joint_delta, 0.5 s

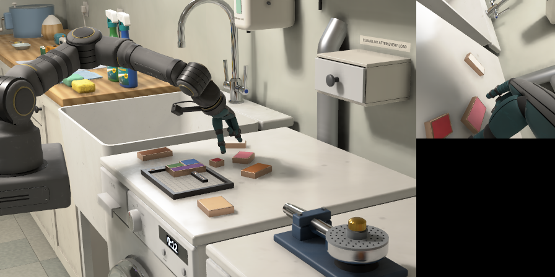R joints -46 70 -79 100 115 73 -113, 579 6 898, 20 -14 -97, 68 73 4, 56, tips 12 -7 104, 13 86 105, 5 36 62. Torso joints 537. Base. Camera 127 -1579 1373, 23 93 -27, 97 -25 -4

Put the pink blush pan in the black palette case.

R518538516432530462437499t500500500i500500500m500500500 B500500500
